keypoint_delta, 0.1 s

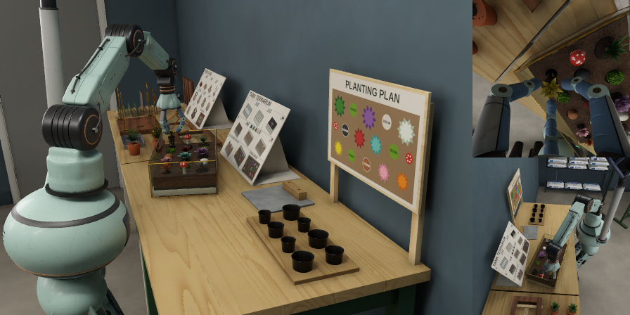R -285 479 1835, 0 100 0, 58 0 -81, 39, tips 0 -28 146, 23 14 146, -24 14 146. Base. Camera 626, -1 32 95, 100 4 0

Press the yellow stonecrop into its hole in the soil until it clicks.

R501503500508500488491500512t500515494i483489491m519491492 B500500500
